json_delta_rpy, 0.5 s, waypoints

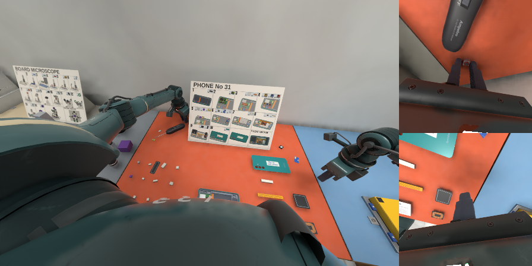R 498 -255 95, 1 0 -100, 80 -60 1, 0. L 601 410 14, 20 -6 -98, 29 96 0, 19. Base. Head 28 47. Camera 99 37 558, 60 32 -73, 47 -88 0

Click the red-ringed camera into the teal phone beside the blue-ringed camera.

{"right": {"position": {"x": 0.0, "y": 0.2, "z": -0.3}}, "left": {"position": {"x": 0.0, "y": 0.0, "z": 4.0}, "grip": 0.15}, "base": {"forward": 0.0, "left": -0.1, "turn_left": 0.0}}
